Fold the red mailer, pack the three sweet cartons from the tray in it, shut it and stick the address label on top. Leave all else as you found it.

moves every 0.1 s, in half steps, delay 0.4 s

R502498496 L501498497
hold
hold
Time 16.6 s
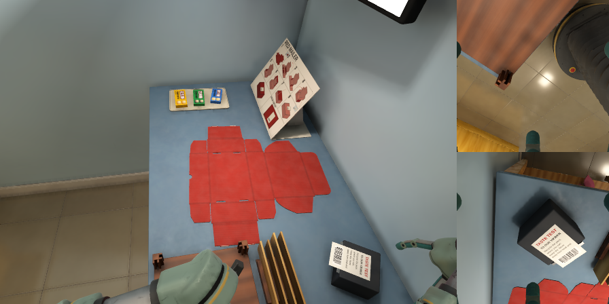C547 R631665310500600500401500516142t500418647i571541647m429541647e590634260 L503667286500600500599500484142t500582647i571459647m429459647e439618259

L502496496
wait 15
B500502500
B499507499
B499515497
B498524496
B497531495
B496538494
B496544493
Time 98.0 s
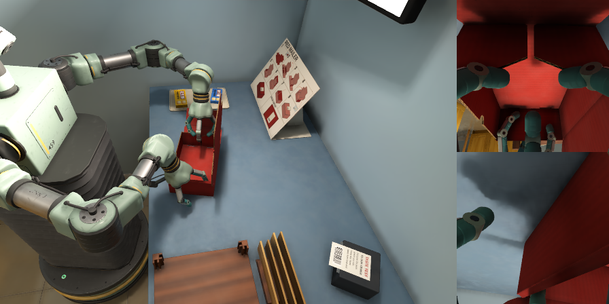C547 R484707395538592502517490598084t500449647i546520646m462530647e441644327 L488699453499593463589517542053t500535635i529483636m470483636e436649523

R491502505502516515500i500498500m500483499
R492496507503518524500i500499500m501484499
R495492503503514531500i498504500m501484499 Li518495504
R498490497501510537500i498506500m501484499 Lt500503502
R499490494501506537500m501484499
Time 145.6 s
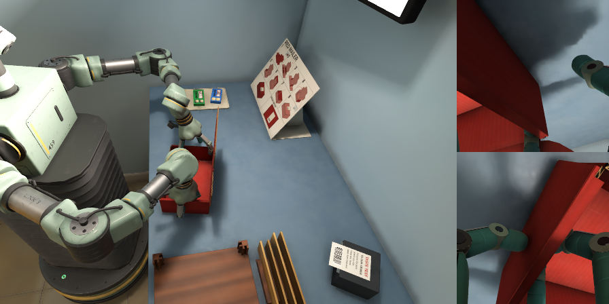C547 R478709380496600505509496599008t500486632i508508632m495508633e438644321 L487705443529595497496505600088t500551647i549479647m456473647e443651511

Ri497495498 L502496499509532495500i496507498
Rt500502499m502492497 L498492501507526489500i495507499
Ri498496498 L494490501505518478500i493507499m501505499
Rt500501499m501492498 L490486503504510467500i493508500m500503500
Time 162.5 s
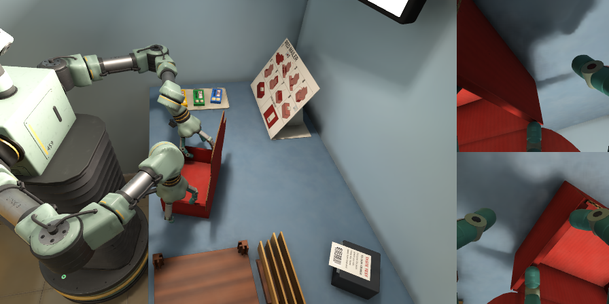C547 R474695372501600504514496599082t500451647i541524645m457524646e432637313 L489702443542590490505508600094t500551647i543471647m446470644e441649515

Lm527511503
L495536508508498521500i501507500m528511503
L492542507508496525500i500507500m530512502
L490544503503482524500m532512501
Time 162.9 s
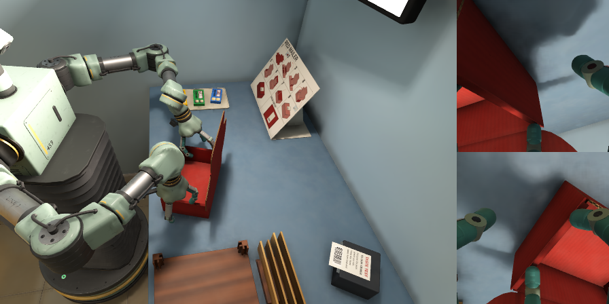C547 R474695372501600504514496599082t500451647i542525646m457524646e433637313 L490703443541591490506509599095t500551647i544472646m444470644e441649515

Ri502499502m502500501 L489546497499470522500i499507500m534513501
L489548497501472521500m536515500
R499524498 Lm537518499
Li499497500m538520498
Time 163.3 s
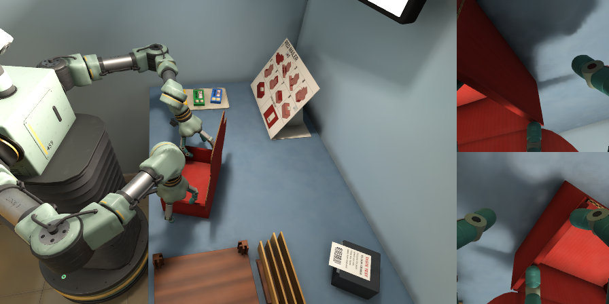C547 R474695372501600504515496599082t500451647i542525647m458525646e433637313 L490702443540591489506510599095t500551647i545473646m446470645e441649515

Li499495500m540521497
Lm540522496
Ri503499501 L494544506m541523495
L495538503508498516500
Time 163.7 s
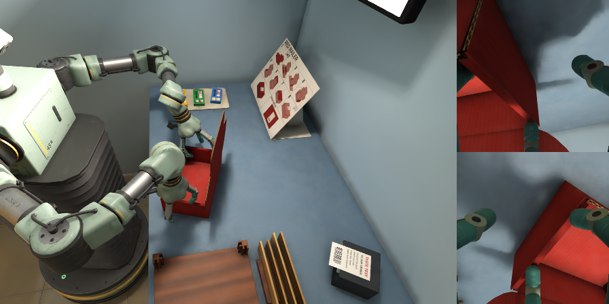C547 R474695372501600504515496599081t500451647i542525647m458524647e433637313 L489702442541591489493515599093t500551647i545480646m447467646e441650514

L497532502507498508500m541524494
L497526502505498501500m540524493
L497518502505496497500m540523492
L494510501504498495500m538522491
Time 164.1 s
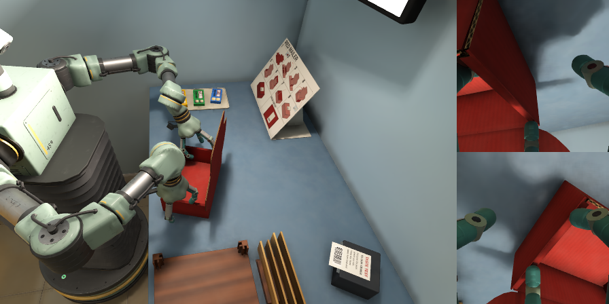C547 R474695372501600505515495599081t500451647i542525647m458525647e433637313 L489702442541590489493515599092t500551647i543475646m448468646e441650514

Ri500498502m499500501 L494502501503498493500
L493498500502498492500
L495488499501498490500m525515492
Rm499500501 L495458496m517511494
